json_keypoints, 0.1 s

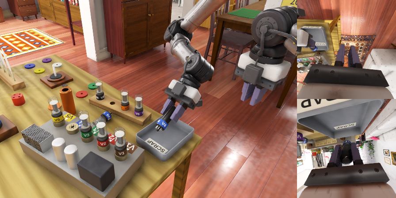R 409 -236 95, 76 0 -65, 1 100 0, 27. L 342 -42 222, 0 0 -100, 16 99 0, 14. Base. Camera 850 70 519, -61 -55 -57, -68 73 2
{"right": {"points": [316.9, -235.4, 172.6, 408.4, -259.3, 95.1, 408.7, -212.3, 95.2]}, "left": {"points": [342.1, -41.6, 342.4, 344.6, -25.5, 222.3, 339.2, -58.7, 222.4]}, "base": [0.0, 0.0, 0.000]}

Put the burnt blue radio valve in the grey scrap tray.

{"right": {"points": [316.3, -235.6, 168.5, 407.8, -254.6, 91.0, 408.0, -217.4, 91.1]}, "left": {"points": [341.9, -41.6, 342.2, 344.4, -25.5, 222.1, 339.0, -58.7, 222.3]}, "base": [-0.2, 0.0, 0.000]}
